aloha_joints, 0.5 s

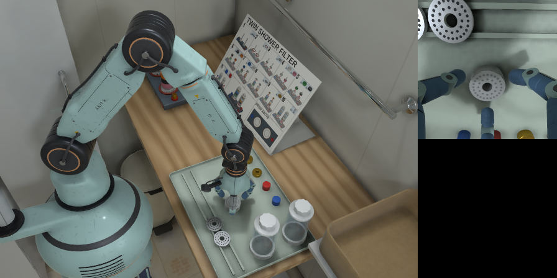R joints 110 34 119 15 30 -100, -172 -403 888, 0 0 -100, 92 -40 0, 60, tips 0 -38 146, 33 19 146, -33 19 146. Torso joints 278. Base. Camera -811 -107 1950, 63 -22 -75, -32 -95 1
[1.923, 0.597, 2.085, 0.260, 0.521, -1.745, 0.42, 0.000, -0.038, 0.146, 0.033, 0.019, 0.146, -0.033, 0.019, 0.146, 0.278, 0.000, 0.000, 0.000]

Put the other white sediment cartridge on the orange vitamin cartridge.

[1.919, 0.630, 2.085, 0.277, 0.487, -1.761, 0.43, 0.000, -0.038, 0.146, 0.033, 0.020, 0.146, -0.033, 0.019, 0.146, 0.278, 0.000, 0.000, 0.000]
